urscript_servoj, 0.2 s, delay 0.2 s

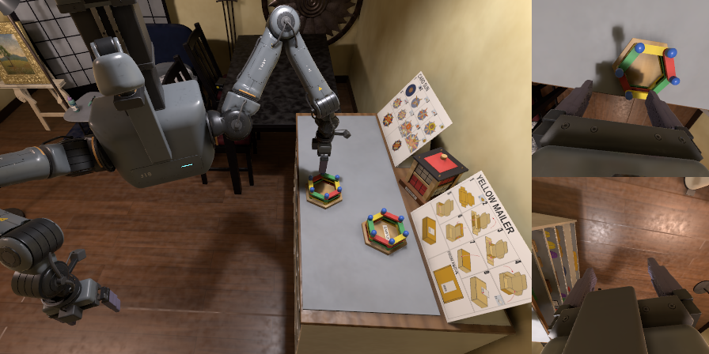R joints 132 38 -122 110 -75 29 156, 463 -223 277, 0 0 -100, 0 -100 0, 94. L joints 32 146 -87 131 -35 13 -26, 48 583 150, 0 1 -100, 94 -34 0, 94. Torso joints 525. Base. Camera 804 153 1011, -65 16 -75, 28 96 -4
servoj([2.3005, 0.6611, -2.1343, 1.9171, -1.3090, 0.4977, 2.7311]) # right
rq_move(0) # right
servoj([0.5604, 2.5569, -1.5233, 2.2941, -0.6048, 0.2287, -0.4607]) # left
rq_move(0) # left
set_torso([0.525])
set_base([0.000, 0.000, 0.0000])

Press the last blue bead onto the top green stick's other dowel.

servoj([2.2994, 0.6604, -2.1345, 1.9166, -1.3082, 0.4964, 2.7315]) # right
servoj([1.0899, 2.5564, -1.4855, 2.3040, -1.1633, 0.1569, -0.5468]) # left
set_torso([0.526])
set_base([0.000, 0.000, -0.0001])
